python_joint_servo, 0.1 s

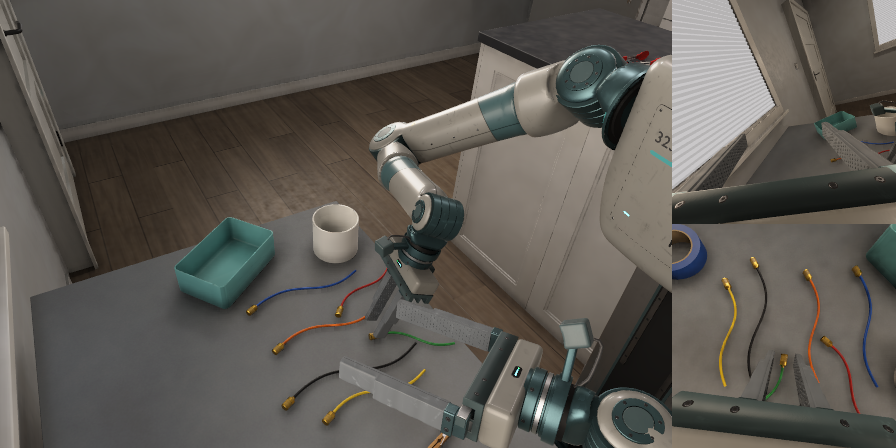R joints 37 48 -61 139 -145 101 78, 462 -230 46, 37 -3 -93, -9 -100 0, 34. L joints 74 49 -87 132 -2 -29 -115, 590 2 335, 57 -81 -11, -81 -54 -24, 128. Torso joints 744. Camera 786 324 810, -30 -71 -63, -92 39 0
right.servo_j([0.639, 0.837, -1.071, 2.425, -2.537, 1.759, 1.360])
right.gripper.move(0.034)
left.servo_j([1.284, 0.854, -1.526, 2.302, -0.032, -0.500, -2.016])
left.gripper.move(0.128)
torso.move(0.744)

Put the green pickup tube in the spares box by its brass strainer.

right.servo_j([0.603, 0.836, -1.089, 2.379, -2.589, 1.707, 1.348])
